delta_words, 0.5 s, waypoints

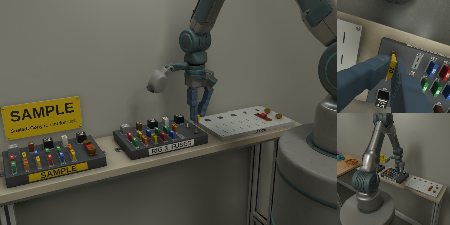R 81 414 1121, 1 100 0, -90 1 -43, 7. Base. Camera 489, -1 34 94, 100 2 0

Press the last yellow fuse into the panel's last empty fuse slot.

R left 55 down 28 near 25 tipleft 1 close 7 B500500500
